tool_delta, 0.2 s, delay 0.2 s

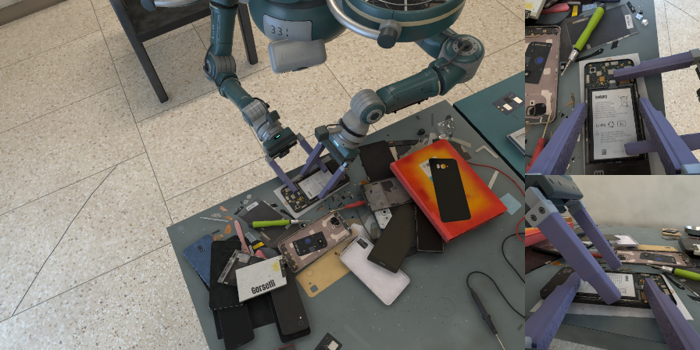R 4 888 505, 56 13 -82, -83 4 -56, 79. L 17 883 489, -52 80 -30, -51 0 86, 66. Camera 1665, -10 86 50, 99 12 0

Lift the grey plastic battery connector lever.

R503499502501500500501 L489503509500496500499
